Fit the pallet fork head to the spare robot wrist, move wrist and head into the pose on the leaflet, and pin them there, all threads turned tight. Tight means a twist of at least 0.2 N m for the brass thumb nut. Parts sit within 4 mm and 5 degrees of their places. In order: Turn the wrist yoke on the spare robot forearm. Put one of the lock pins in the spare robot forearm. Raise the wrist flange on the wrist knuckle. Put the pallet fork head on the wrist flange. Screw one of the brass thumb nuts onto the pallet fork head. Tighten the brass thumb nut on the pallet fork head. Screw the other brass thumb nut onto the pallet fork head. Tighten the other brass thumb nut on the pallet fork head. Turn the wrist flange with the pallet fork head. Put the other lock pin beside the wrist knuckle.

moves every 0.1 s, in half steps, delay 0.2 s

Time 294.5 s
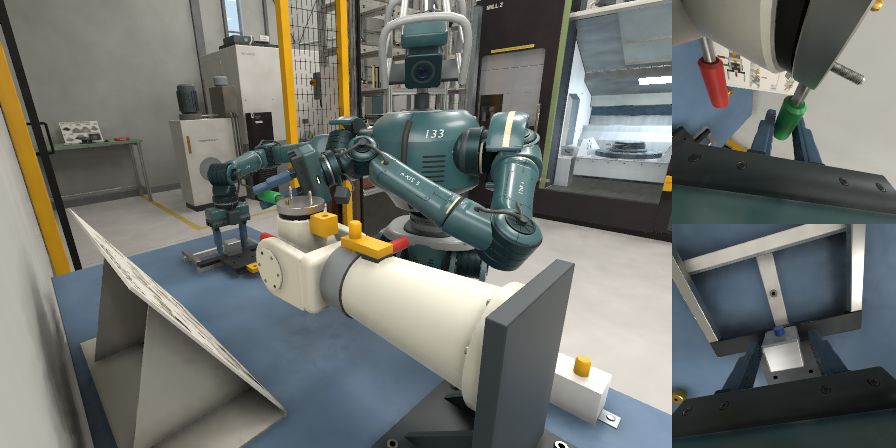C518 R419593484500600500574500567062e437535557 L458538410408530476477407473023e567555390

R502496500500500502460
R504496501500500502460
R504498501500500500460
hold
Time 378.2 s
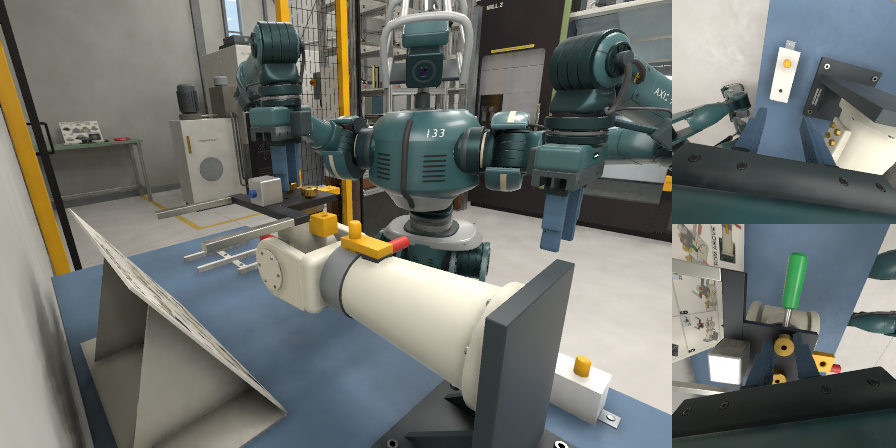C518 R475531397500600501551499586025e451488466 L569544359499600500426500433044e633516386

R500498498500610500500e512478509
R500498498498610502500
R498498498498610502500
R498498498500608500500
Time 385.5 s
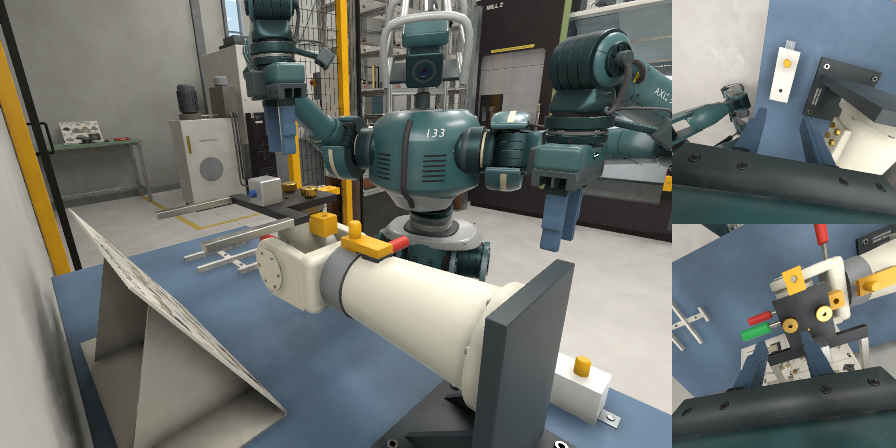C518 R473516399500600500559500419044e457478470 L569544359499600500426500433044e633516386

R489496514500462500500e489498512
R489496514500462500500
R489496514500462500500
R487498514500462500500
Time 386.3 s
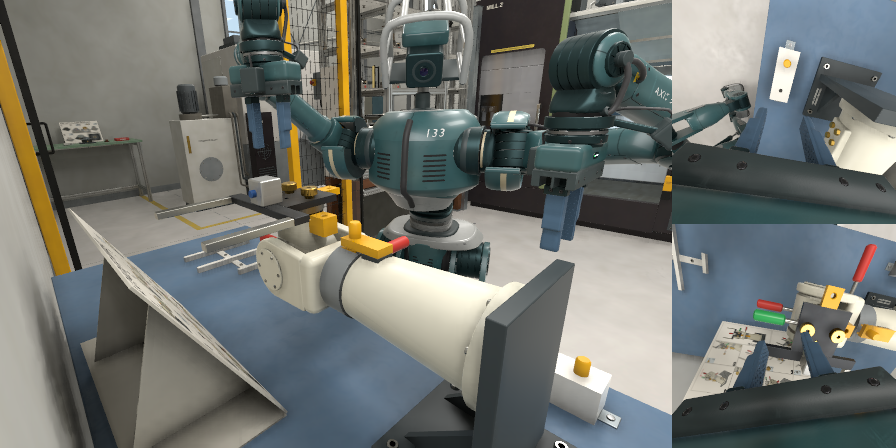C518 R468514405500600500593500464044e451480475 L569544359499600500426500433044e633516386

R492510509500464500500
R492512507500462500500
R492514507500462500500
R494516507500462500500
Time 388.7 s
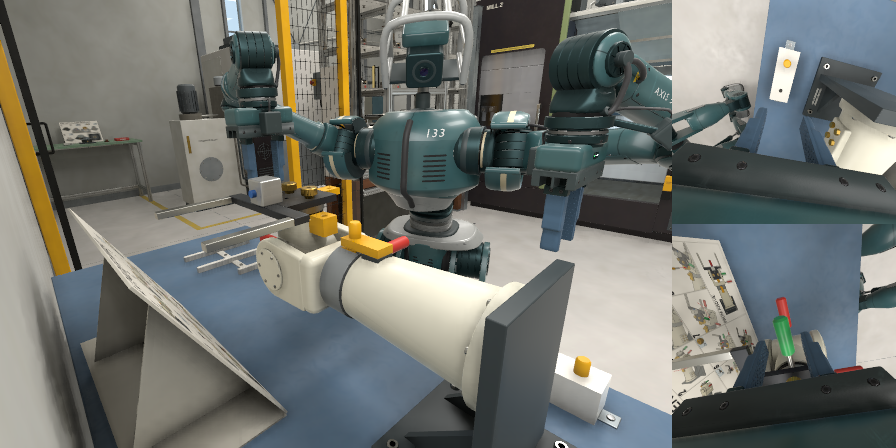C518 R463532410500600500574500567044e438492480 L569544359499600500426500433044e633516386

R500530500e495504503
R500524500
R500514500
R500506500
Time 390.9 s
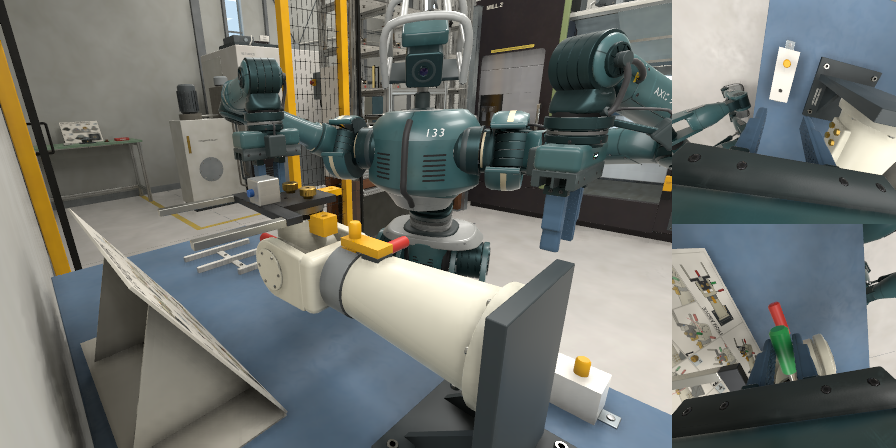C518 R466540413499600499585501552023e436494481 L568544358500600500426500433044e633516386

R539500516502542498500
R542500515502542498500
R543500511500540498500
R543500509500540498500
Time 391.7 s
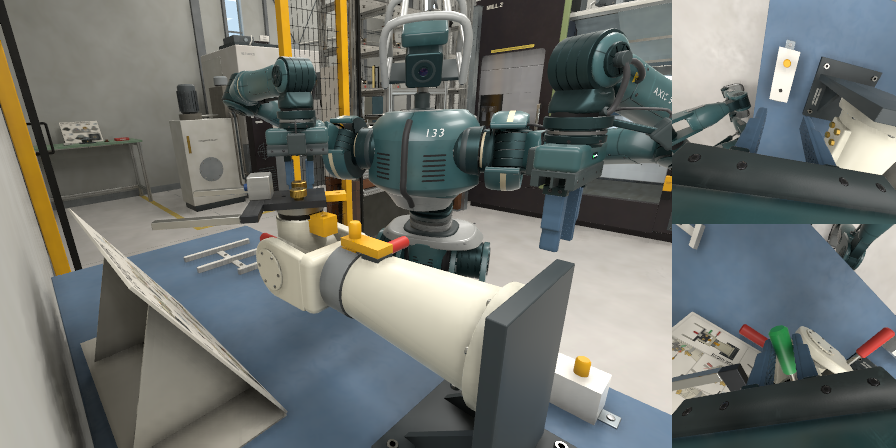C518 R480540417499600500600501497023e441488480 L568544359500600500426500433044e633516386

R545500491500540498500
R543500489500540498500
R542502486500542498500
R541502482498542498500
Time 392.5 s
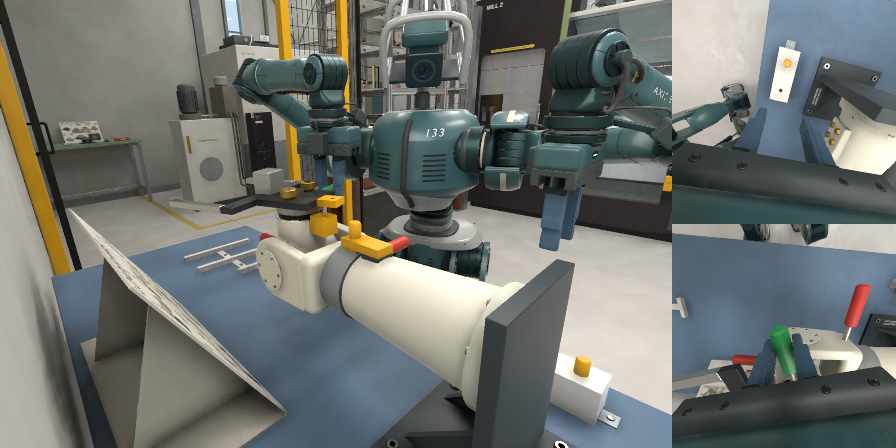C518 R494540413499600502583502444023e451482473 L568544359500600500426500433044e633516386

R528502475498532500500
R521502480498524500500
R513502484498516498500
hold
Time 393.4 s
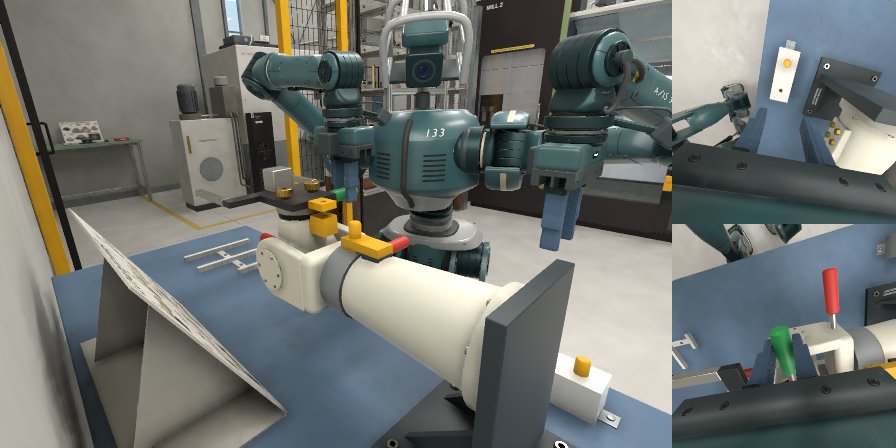C518 R499540409500600503566502425022e456480468 L569544359499600500426500433044e633516386

hold
R500500500500500500500
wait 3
R500500500500502500522
hold
R500500500500500500500
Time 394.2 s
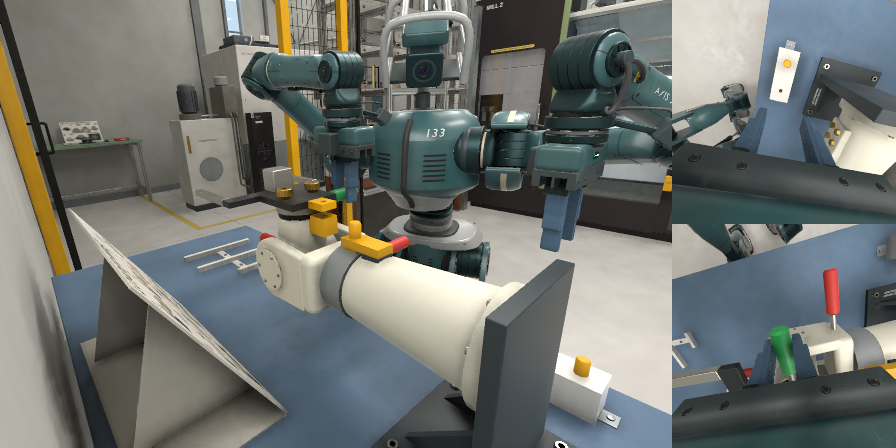C518 R499540409500600503567502425023e456480468 L569544359499600500426500433044e633516386

hold
R500498500 L500502500500500500492
R502488498498502500500 L503512496
R503472496 L508526491
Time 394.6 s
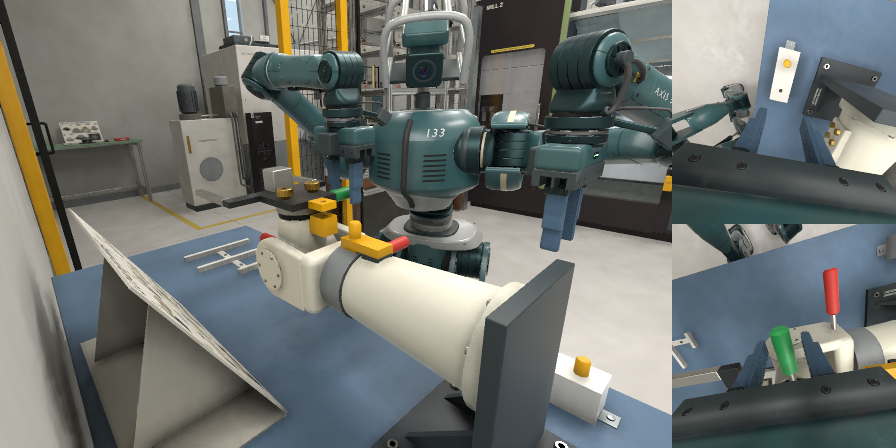C518 R499540409500600503566502425044e456480468 L569544359499600500426500433044e633516386

R502446498498502500500 L515548487
R496428509 L523568480
R484434539 L527584477
R472452568 L528588475
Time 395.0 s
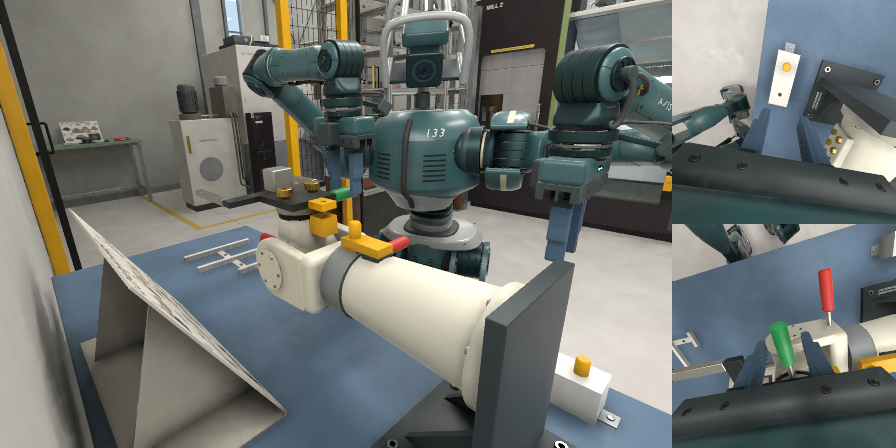C518 R499532408500600501565501424044e457477471 L571551356499600500426500433036e636520387

R464468584 L523582476
R461476590 L523572478
R460482592 L517554485
R460482592e460504586 L510532490
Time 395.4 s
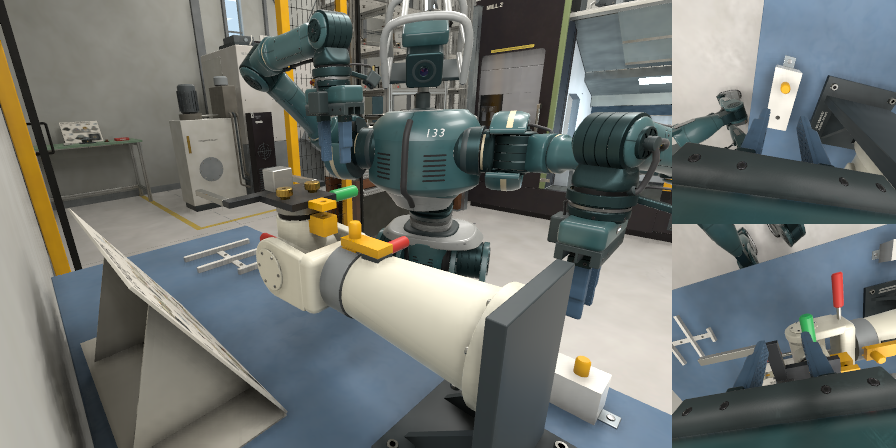C518 R494523420500600501565501424044e452475481 L576567352500600500426500433036e639525389

R460482592e464510586 L503514495
R460482592e466518585
R462484586e469524579
R466486577e476524568
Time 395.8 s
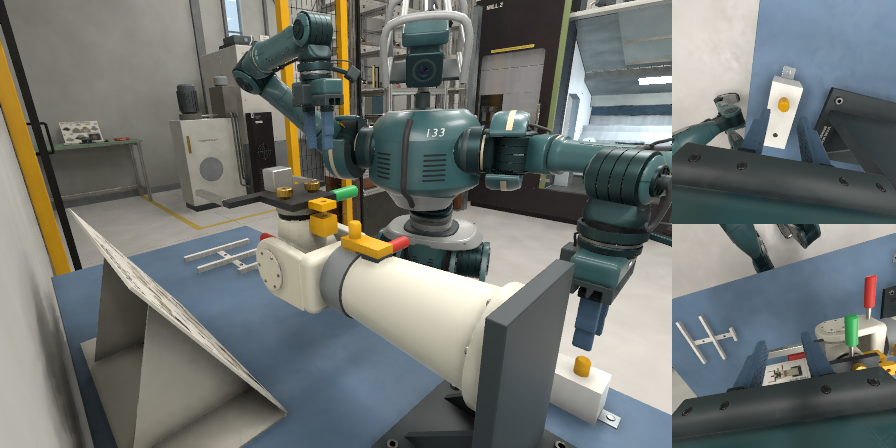C518 R486519439500600501565500424044e443476499 L578575349499600500426500433036e641527390

R476490556
R485494534
R493498515
hold
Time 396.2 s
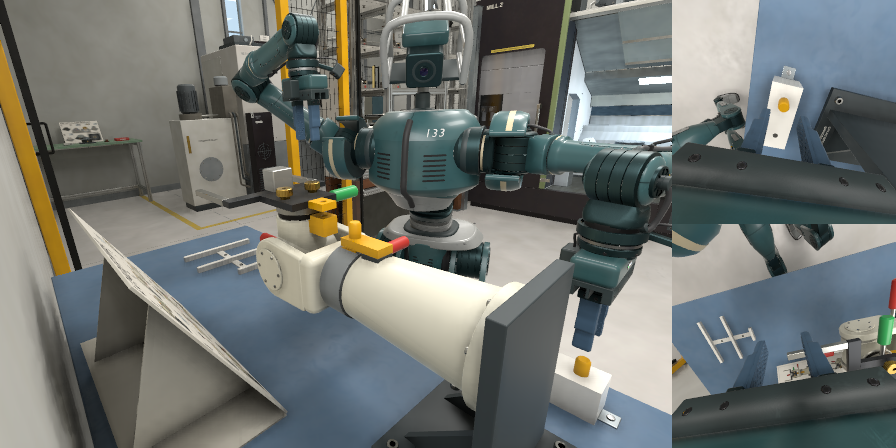C518 R479516455500600501565500424044e437481514 L578575349499600500426500433036e641527390

hold
hold
R500500500 L500508500
L502518500
L502532500
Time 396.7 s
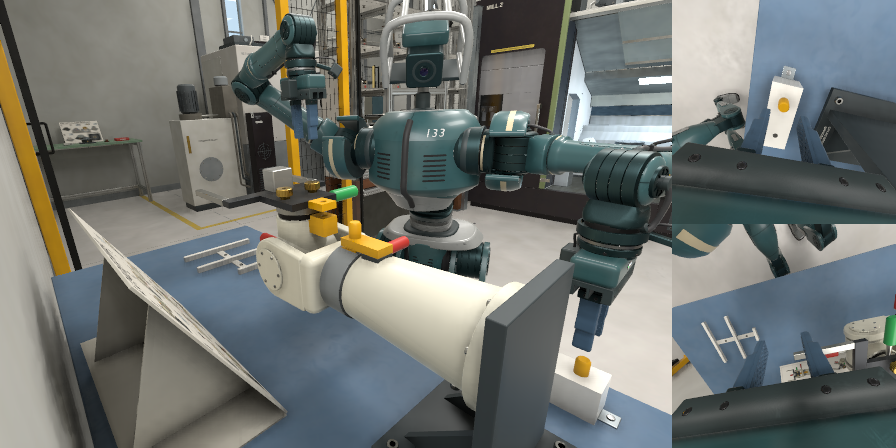C518 R478515457500600501565501424044e437481515 L578575349499600500426500433036e641527390

L502538500e502502500
L502538500
L500532498
L500528500
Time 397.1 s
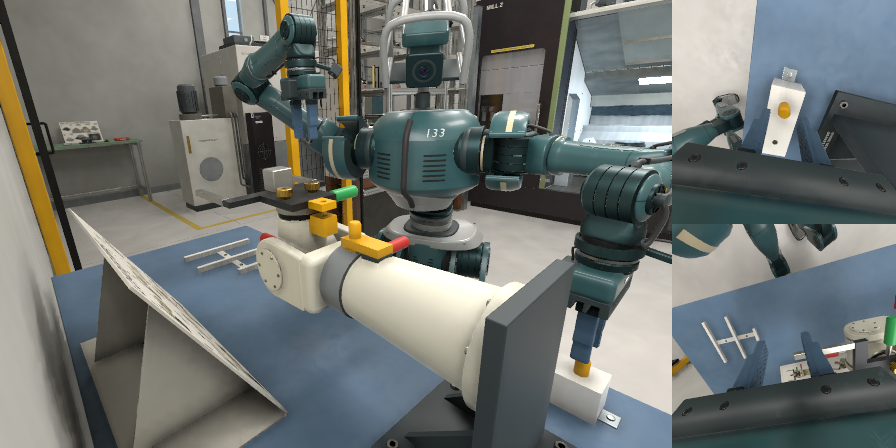C518 R478515457500600501565501424044e437481515 L578582349500600500426500433036e641528390

L500522500
L500512500
hold
hold
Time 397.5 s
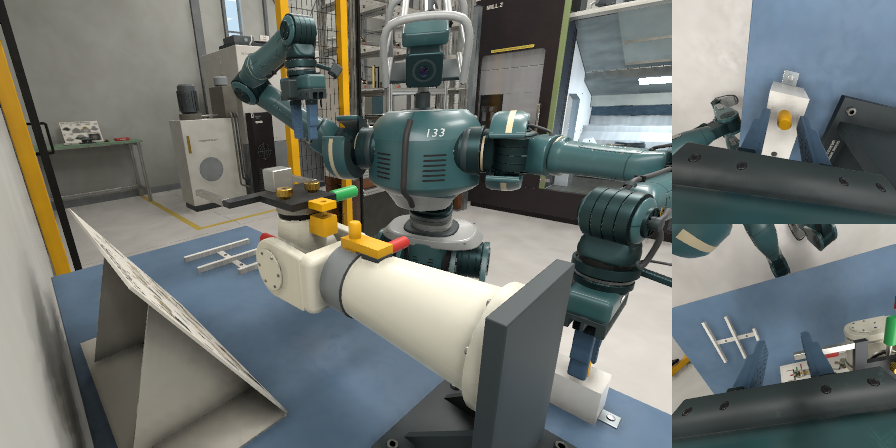C518 R478515457500600501565501424044e437481515 L578587349500600500426500433036e641529390

L500500500500500500464
hold
hold
hold
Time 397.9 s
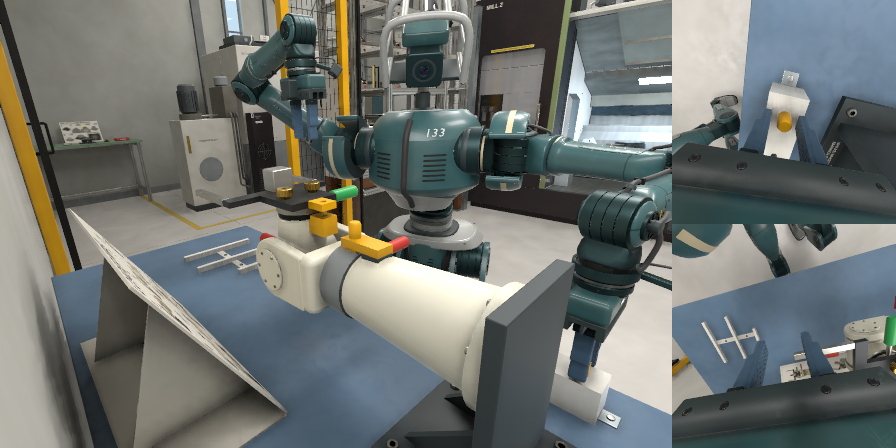C518 R478515457500600501565501424044e437481515 L578588349499600500426500433028e641530390

hold
hold
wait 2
L500486500
L500466500
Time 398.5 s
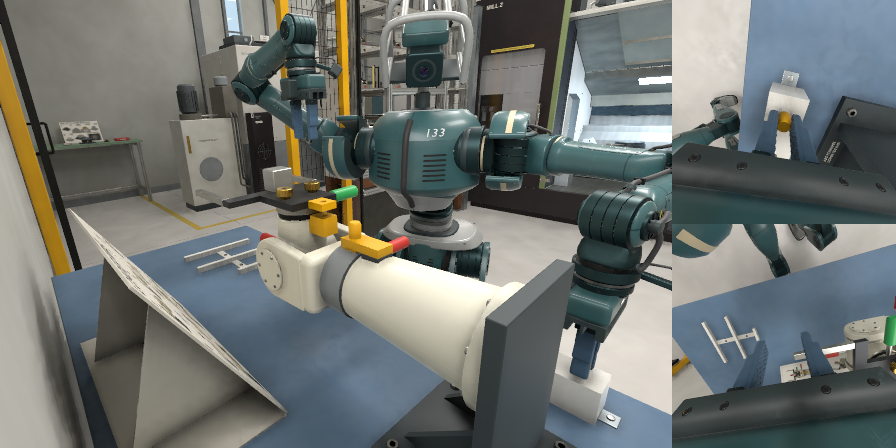C518 R478515457500600501565501424044e437481515 L578588349499600500426500433016e641530390

L500438500
L496416501
L484404509
L466406517
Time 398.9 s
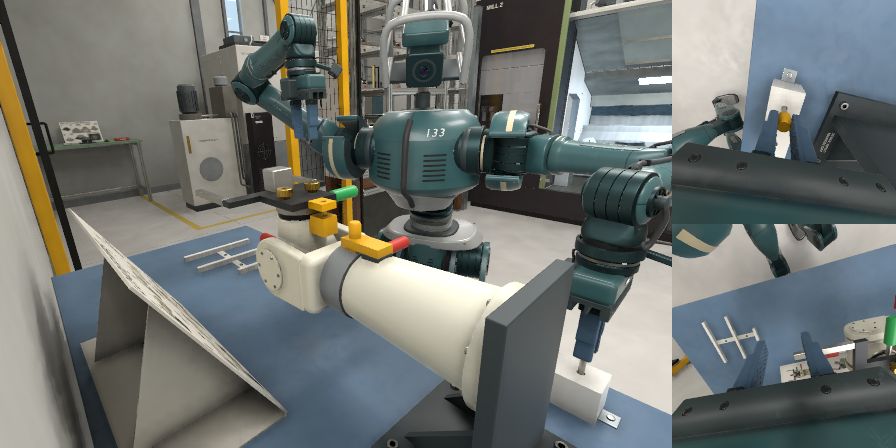C518 R478515457500600501565501424044e437481515 L578576349499600500426499433016e641527390

L445416527e458470477
L431426535e450464475
L427430538
L426432540
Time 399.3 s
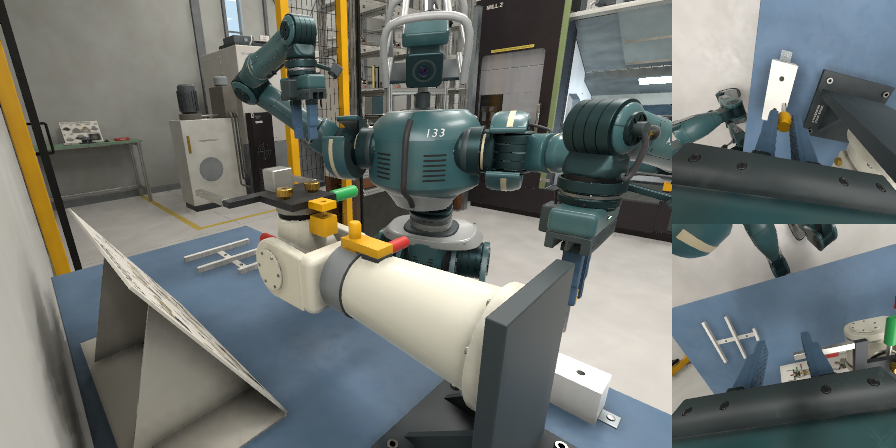C518 R478516457500600501565501424044e437481515 L570559354499600500426499433016e636523387

L424432539e437460481
L425430537e438434491
L427430538e439424500
L427430538500500500500e436426505
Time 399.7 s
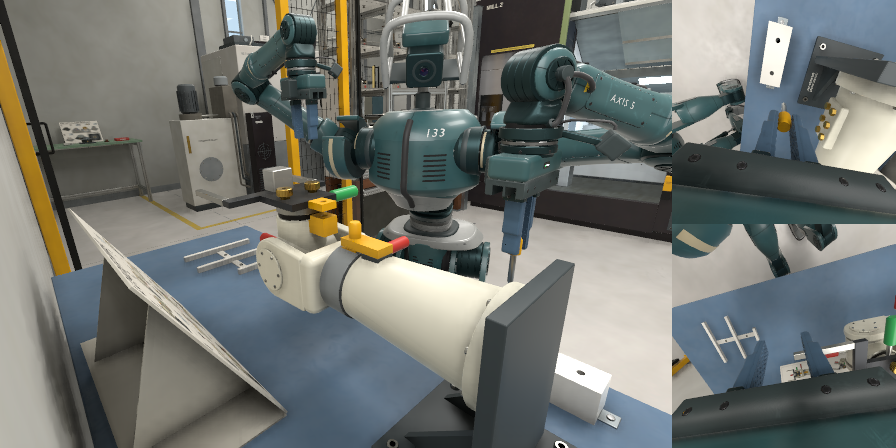C518 R478515457500600501565501424044e437481515 L554545362500600500426500433016e624515383

L425432537e432428510
L425432537e431430516
L426432540e428440520
L425434537e425440527
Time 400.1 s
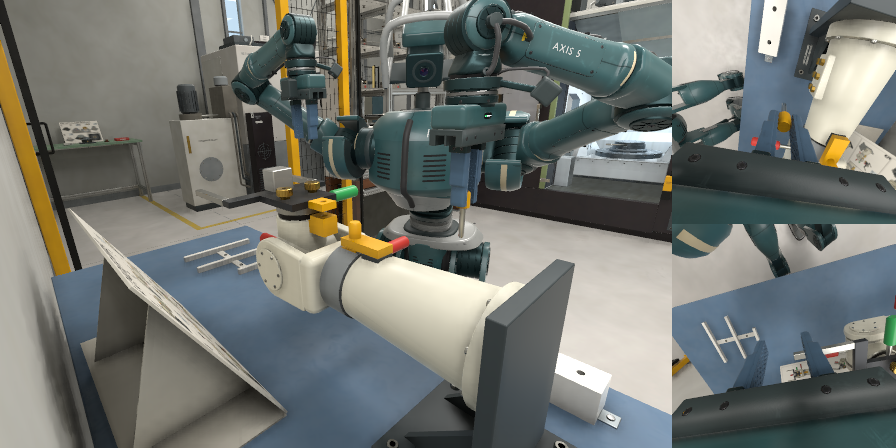C518 R478515457500600501565501424044e437481515 L538530370500600500426500433016e610499384

L418442532e416448531
L408452528e406464529
L400472520e396482529
R500500500 L396488511e391496532
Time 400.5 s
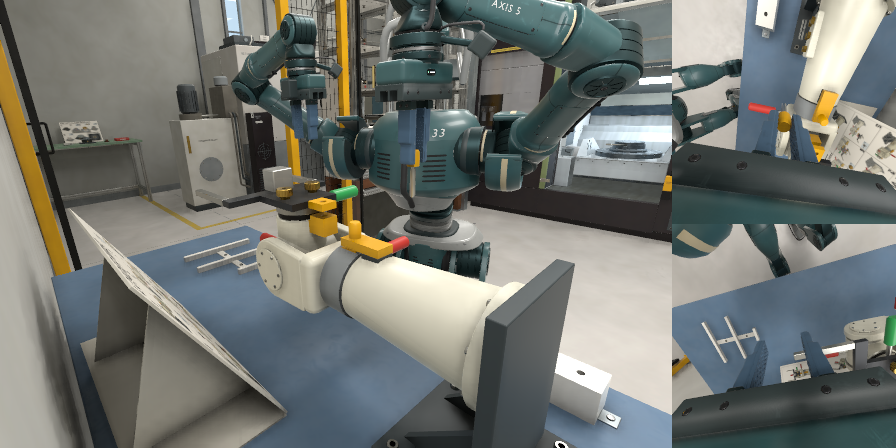C518 R478515457500600501565501424044e437481515 L519516378500600500426500433016e589485391

L397502503e390508536
L404508500e396514540
L429510499e419514536
L455508499
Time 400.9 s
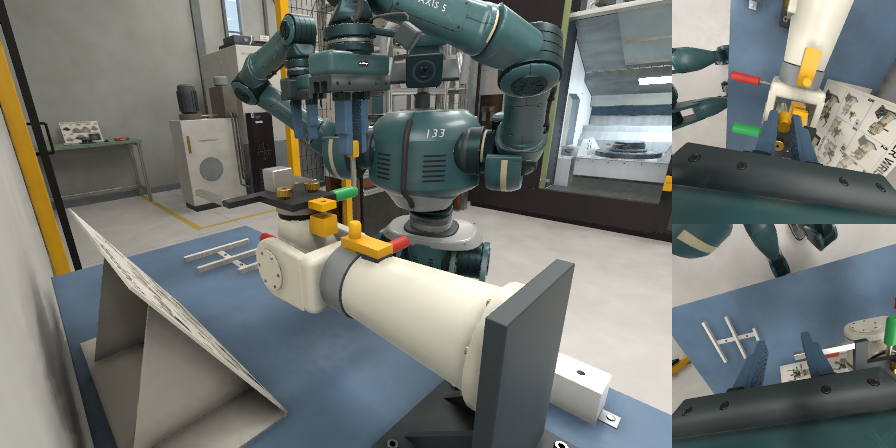C518 R478515457500600501565501424044e437481515 L500514380500600501426501433016e571485396

L480504496
hold
L500500498
L500500500
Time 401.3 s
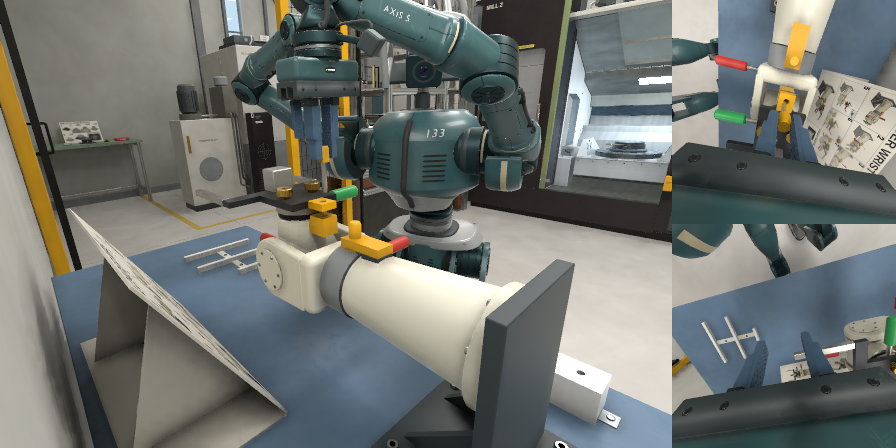C518 R478515457500600501565501424044e437481515 L492515380500600500425500433016e558487402

hold
L498504500
L496508499
L495512497
L496512497
L498512500
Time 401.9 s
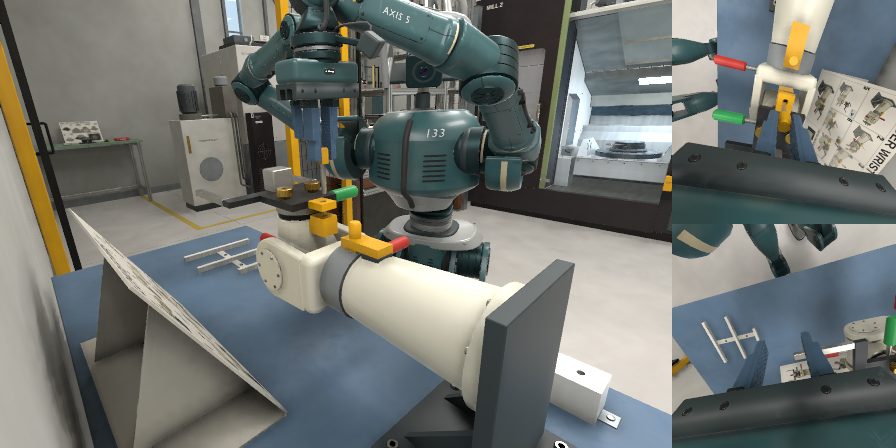C518 R478515457500600501565501424044e437481515 L491516380500600500425500433016e558488402

L500510500
L500510500
L500512500
L500512500
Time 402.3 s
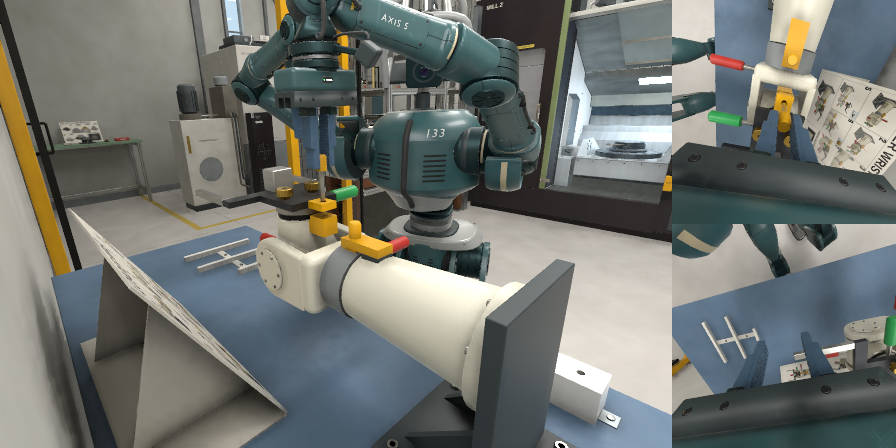C518 R478515457500600501565501424044e437481515 L491519379500600500425500433016e558489401

L500512500
L500512500
L500512500
L500512500
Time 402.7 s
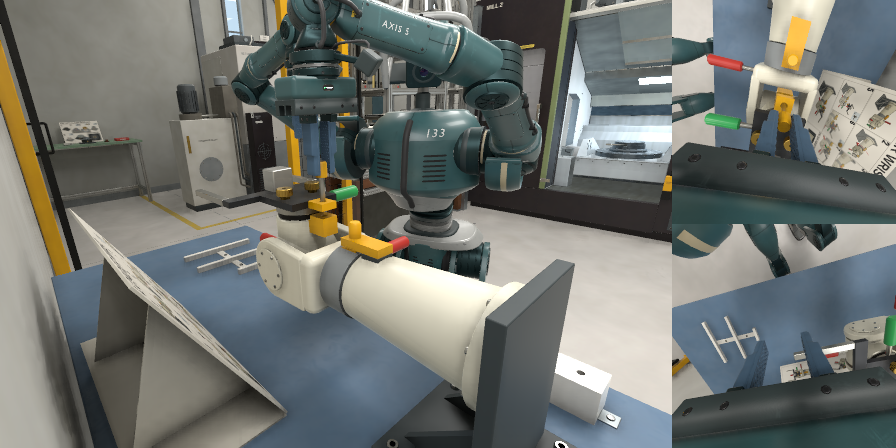C518 R478515457500600501565501424044e437481515 L491521379500600500425500433016e559490400

L500510500
L500510500
L500512500
L500512500
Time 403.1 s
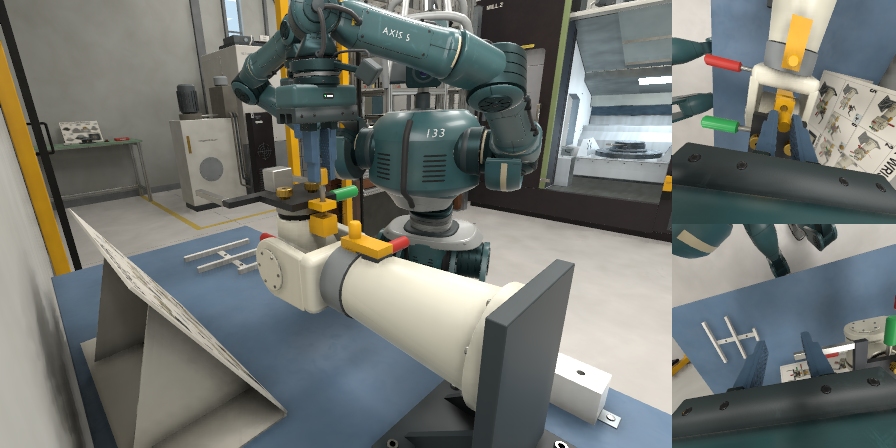C518 R478515457500600501565501424044e437481515 L491524379500600500425500433016e560490399

L500512500
L500512500
L500512500
L500512500
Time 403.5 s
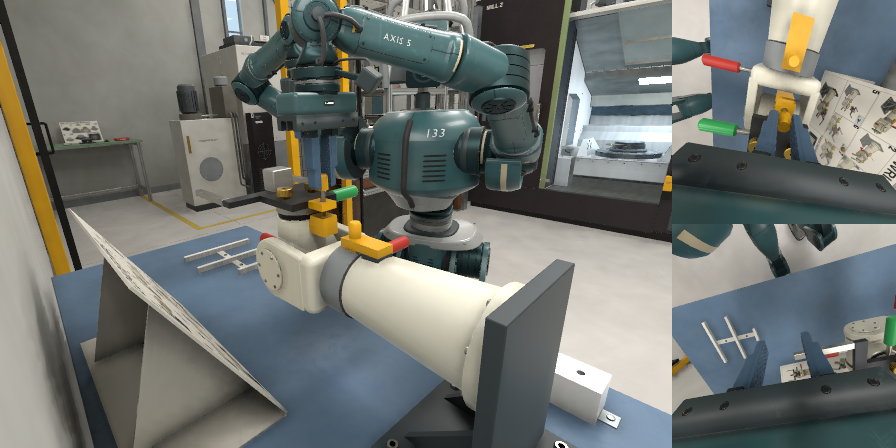C518 R478515457500600501565501424044e437481515 L491527379500600500425500433016e561492397

L500512500
L500512500
L500512500
L500508500
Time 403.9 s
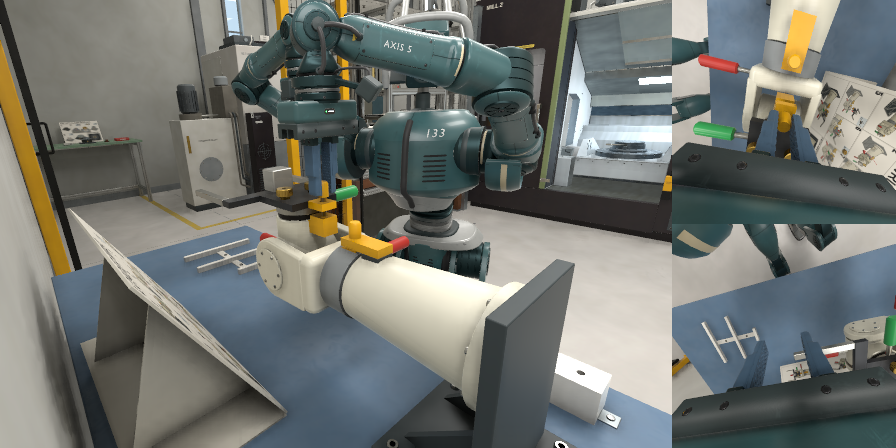C518 R478515457500600501565501424044e437481515 L491529379500600500425500433016e562493396

hold
hold
L500502500500500500518
hold
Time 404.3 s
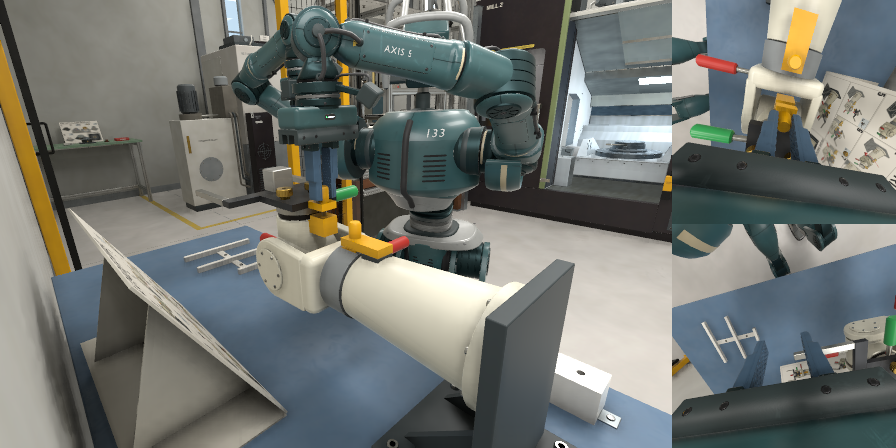C518 R478515457500600501565501424044e437481515 L491530379500600500426500433016e562493396

hold
hold
L498494500
L500482500
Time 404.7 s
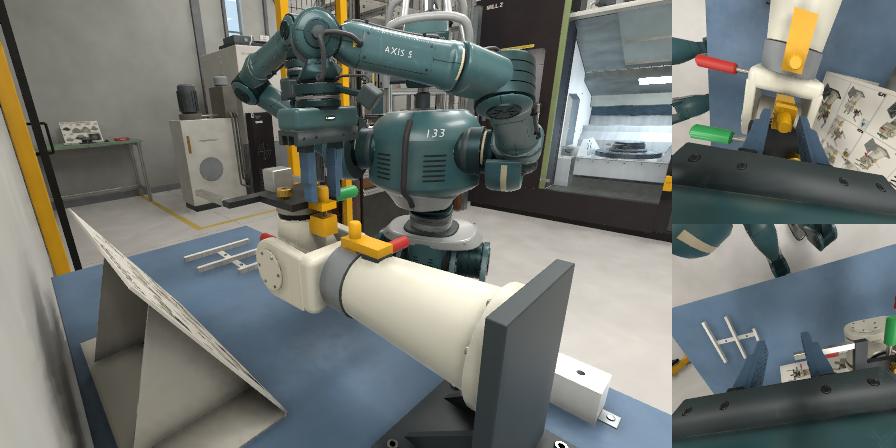C518 R478515457500600501565501424044e437481515 L491531379500600500426500433034e562493396

L502460502
L505438507e491470525
L518430522
L536436544
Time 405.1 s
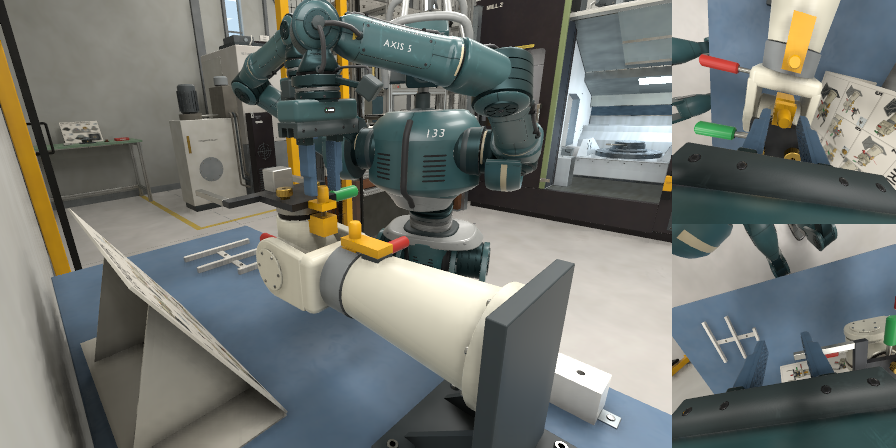C518 R478515457500600501565501424044e437481515 L491525379500600500426500433034e560490399

L551448558
L558454565
L558460567e562466499
L554464562e557458510
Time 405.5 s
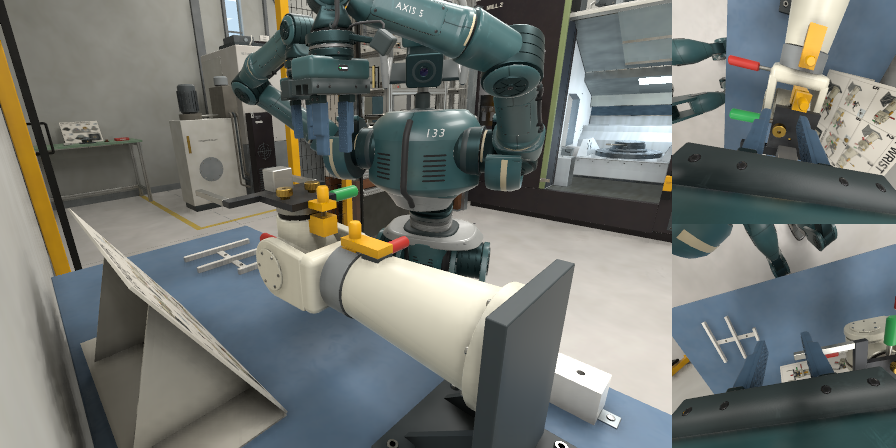C518 R478515457500600501565501424044e437481515 L497513387500600500425500433034e567484399

L545470550e546462516
L530480535e531476510
L516490520
hold
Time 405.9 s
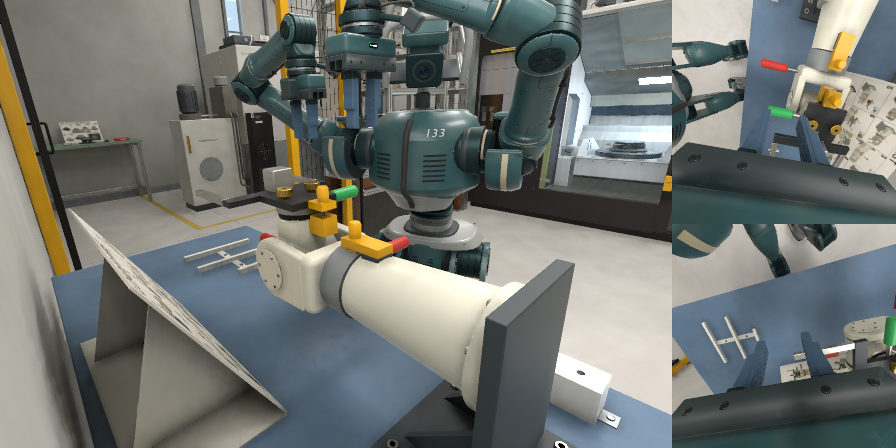C518 R478515457500600501565501424044e437481515 L509506400499600499425499433034e579476400

hold
hold
hold
hold
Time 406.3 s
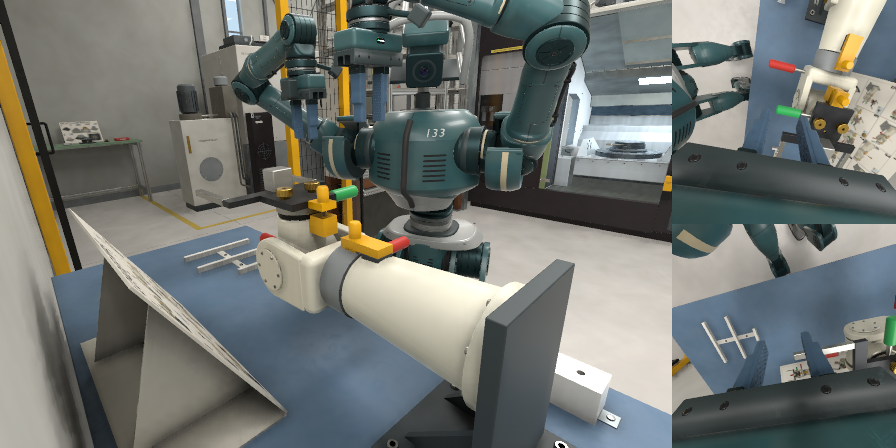C518 R478515457500600501565501424044e437481515 L511504403500600500425500433034e581475401

hold
hold
hold
hold
